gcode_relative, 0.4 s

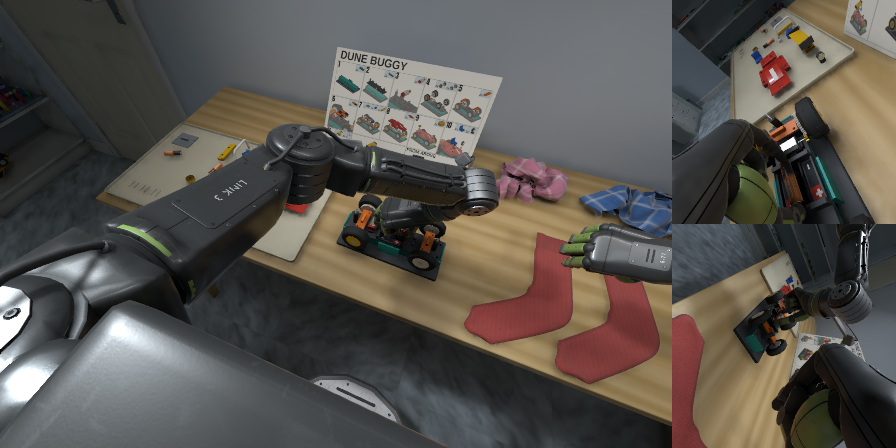R 474 -269 159, 43 17 -89, -7 99 16, 0, tips 21 44 80, 17 48 124, 6 43 75, -10 40 66, -22 39 60. L 489 47 72, 3 3 -100, 4 -100 -3, 33, tips 13 -16 124, 15 -82 125, 6 -45 63, -10 -43 56, -22 -42 51. Base. Head 22 55. Camera 89 25 626, 53 22 -82, 38 -93 0

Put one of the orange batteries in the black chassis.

T1 G91 G1 X0.3 Y-0.2 Z-0.2
T2 G91 G1 X0.0 Y0.0 Z0.0 A0.0 B0.0 C0.0 S45.9
T2 M100 (thumb) 0.4 3.7 -0.4
T2 M100 (index) 0.2 -1.5 -1.0
